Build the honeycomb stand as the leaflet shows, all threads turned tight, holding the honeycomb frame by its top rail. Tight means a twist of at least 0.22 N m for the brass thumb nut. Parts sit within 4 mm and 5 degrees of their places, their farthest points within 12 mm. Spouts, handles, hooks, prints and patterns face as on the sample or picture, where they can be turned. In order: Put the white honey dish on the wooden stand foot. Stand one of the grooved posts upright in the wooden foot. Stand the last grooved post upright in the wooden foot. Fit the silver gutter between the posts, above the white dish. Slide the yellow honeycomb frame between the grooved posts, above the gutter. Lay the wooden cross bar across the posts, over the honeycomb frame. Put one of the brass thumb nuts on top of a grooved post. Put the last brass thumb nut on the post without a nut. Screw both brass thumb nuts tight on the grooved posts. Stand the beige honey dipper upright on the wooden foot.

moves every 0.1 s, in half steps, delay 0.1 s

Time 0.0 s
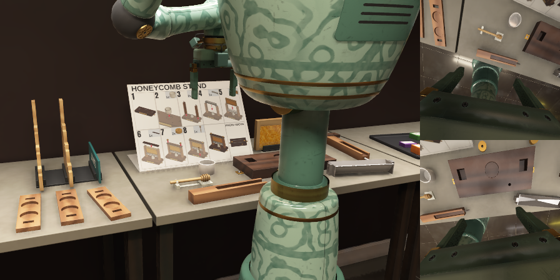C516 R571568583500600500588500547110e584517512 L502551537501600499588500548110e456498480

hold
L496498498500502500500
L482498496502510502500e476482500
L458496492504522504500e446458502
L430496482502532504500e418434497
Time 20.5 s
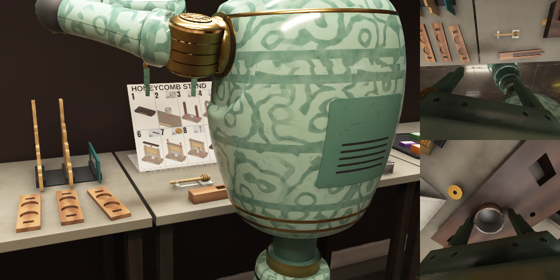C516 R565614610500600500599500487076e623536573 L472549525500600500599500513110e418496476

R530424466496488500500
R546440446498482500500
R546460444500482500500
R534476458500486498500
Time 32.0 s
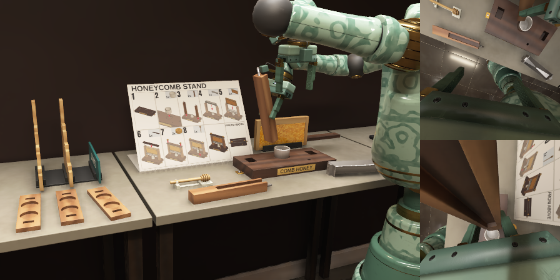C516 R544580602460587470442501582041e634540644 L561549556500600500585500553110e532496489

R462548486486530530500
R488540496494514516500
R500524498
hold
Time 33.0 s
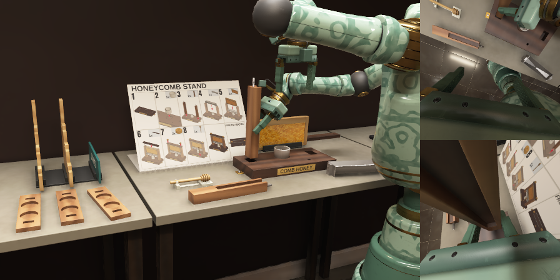C516 R535591598435571473462500593041e638554637 L561549556500600500585500553110e532496489

R500508498
R500508498
R500508498
R500508500
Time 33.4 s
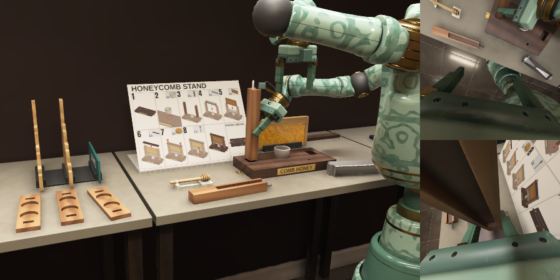C516 R534594598435571473462500592041e638555636 L561549556500600500585500553110e532496489

R500510500
R502510500
R502510500
R502512500
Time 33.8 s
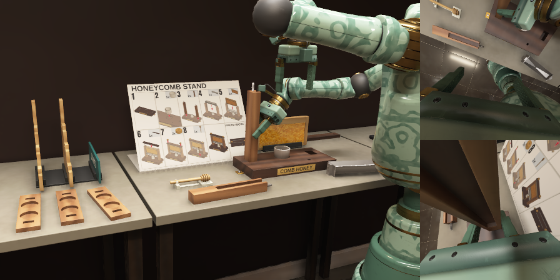C516 R534596598435571473462500592041e638555636 L561549556500600500585500553110e532496489

R502514500
R502516500
R502518500
R502518500
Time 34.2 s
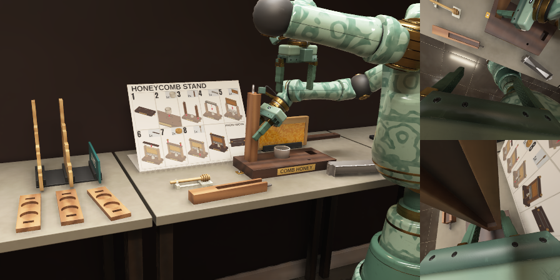C516 R534598598435571473462500592041e638557635 L561549556500600500585500553110e532496489

R502518500
R502516500
R502514500
R502514500
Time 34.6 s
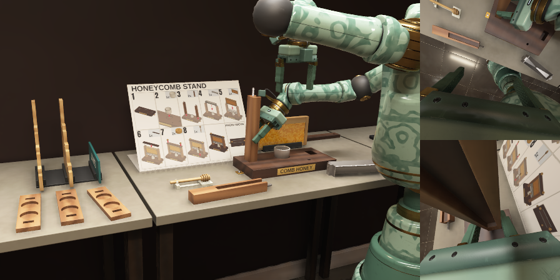C516 R534600598435571473462500592041e639557635 L561549556500600500585500553110e532496489

hold
hold
hold
R502508500
R502512500
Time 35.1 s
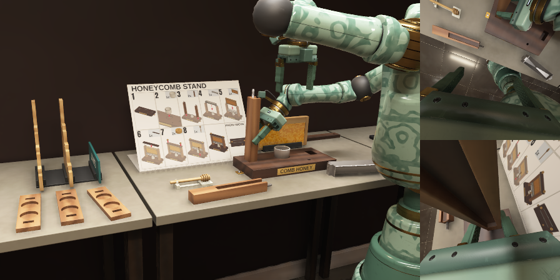C516 R534601598435571473462500592041e639558634 L561549556500600500585500553110e532496489

R502514500
R502514500
R502514500
R502512500
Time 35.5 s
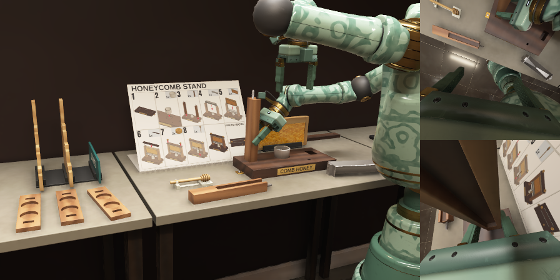C516 R534602598435571473462500592041e639558634 L561549556500600500585500553110e532496489

R502506500
R502500500
R502498500
hold
hold
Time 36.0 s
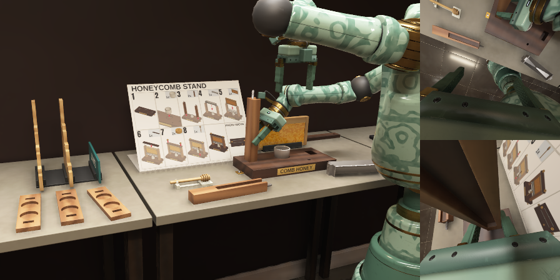C516 R534602598435571473462500592041e639558634 L561549556500600500585500553110e532496489

R502498500500500498520
hold
hold
hold
hold
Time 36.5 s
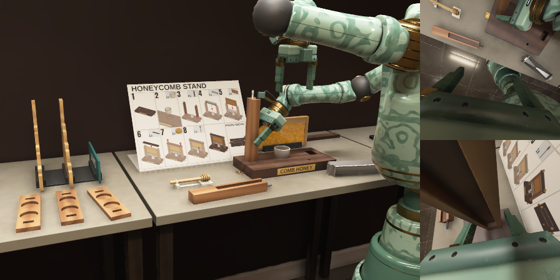C516 R534601598435571473462501592061e639558634 L561549556500600500585500553110e532496489

hold
R508492502 L498502498498506498500
R518480508 L494508494494518496500
R536462516 L482528486486532494500
R558440524502502498500 L462554476478546492500
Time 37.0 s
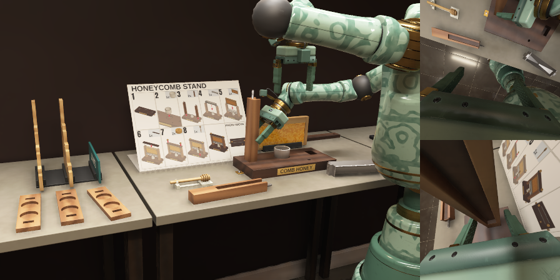C516 R538597599435571473462500593061e642557638 L559552555502600495591500541110e531498490

R578426531502502494500 L440576468474556492500
R590424537504502488500 L428588462472562494500
R598428539506502484500 L420592459470566498500
R602434541508504480500 L414594459468568504500
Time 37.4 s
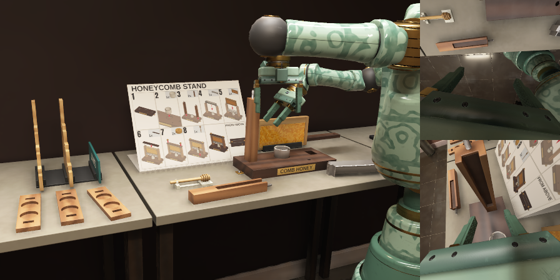C516 R556582607440577477464500593061e654549651 L544569547501596474600499498110e530511490

R604436541508504478500 L412594463470568508460e504572510
R604434541506504478500 L410594465470570512460e508578506
R602432541506502480500 L410594467470570516467e514584498
R600430541506502480500 L412594473472572520500
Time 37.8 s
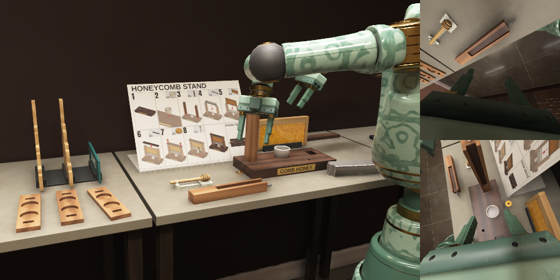C516 R578568616451585483467500594061e666534662 L525590540477588458586499450064e532527491

R600426541506504482500 L420588477476570524500
R600426541506504482500 L428580482480566526500
R602428539504502482500 L444560490484558524500
R602428539504502482500 L464534496490544518500
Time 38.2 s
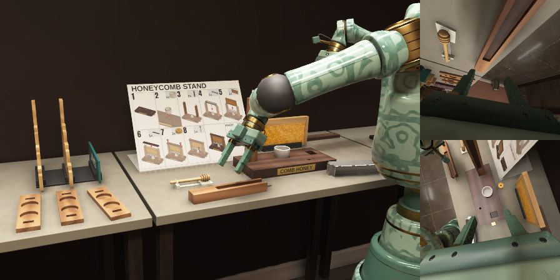C516 R599552625461591488470500595061e682519666 L510607536445575464554499416064e537542487

R600430539504504482500 L484514500496528512500
R598434537506504482500
R582446529504502484500 L498500500
R558462522502502486500
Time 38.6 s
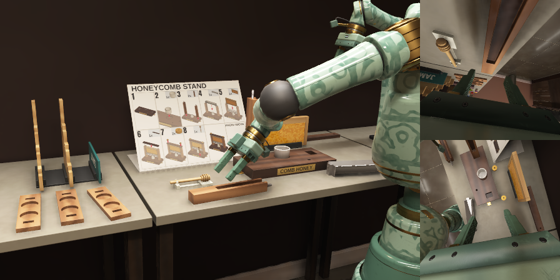C516 R619539632471595492472500596061e697509665 L508609536438572469543499410064e538543485

R532478512502502490500
R512490506
hold
R502500500500500498500
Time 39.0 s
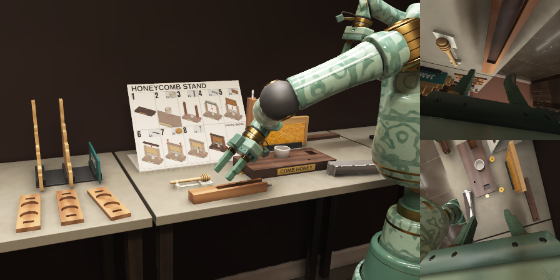C516 R623536634475596493473500596061e700507664 L508609536437572469544500410064e538543485

hold
hold
L500514500500500502500
L500532502
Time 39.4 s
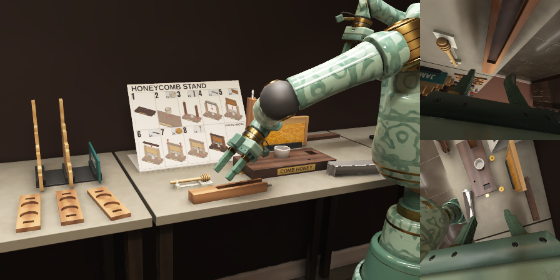C516 R623536634475597493473500596061e699507665 L508610536437571469544500410064e538543485

L500552502
L500560500
L500550500
L500532500
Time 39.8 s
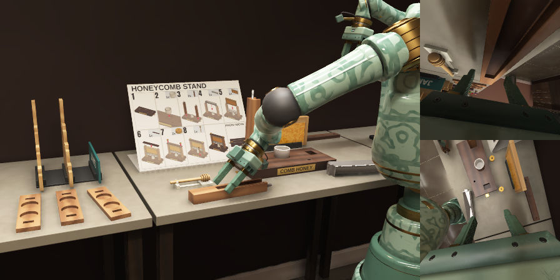C516 R623536634475597493473500596061e699507665 L508621536437571469544500410064e540548488

L502516500
hold
L500500500
L500500500500500500462
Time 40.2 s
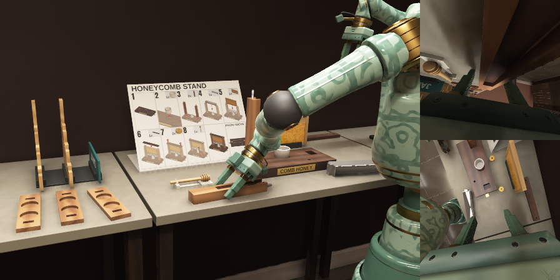C516 R623536634475597493473500596061e699507665 L508624536437571469544500410064e541549489

hold
hold
hold
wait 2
L502484500
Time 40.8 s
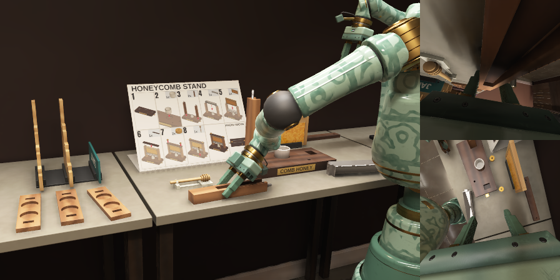C516 R623536634475597493473500596061e699507665 L508624536437571469544500410040e541549489

L506468504502500494500
L526452522508502482500
L554446542514502472500
L574440559516500468500e486472510
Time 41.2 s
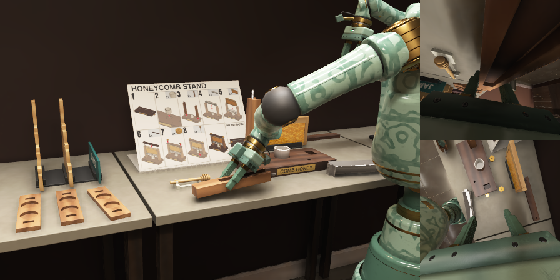C516 R623536634475597493473500596061e699507665 L513615540445580474543500409040e539545487

L586438569516500466500e486474528
L593440575514500468500e488476540
L595442577514500470500
L597442579514502470500
